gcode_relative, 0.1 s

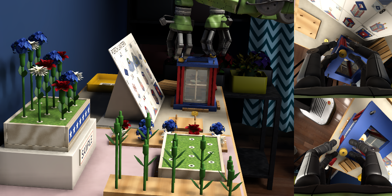R 494 -46 210, -3 6 -100, 82 57 0, 30, tips 18 -23 146, 18 23 146, -18 23 146, -18 -23 147. L 642 69 211, 7 3 -100, 47 -88 1, 30, tips 19 23 147, 18 -23 147, -18 -23 147, -18 23 147. Base. Camera 608 1901 537, 8 -96 -26, -100 -9 3

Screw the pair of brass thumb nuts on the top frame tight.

T1 G91 G1 X-1.8 Y-2.9 Z0.3 A0.0 B0.0 C12.6 S29.3
T2 G91 G1 X-3.0 Y2.3 Z0.2 A0.0 B0.0 C12.6 S29.7
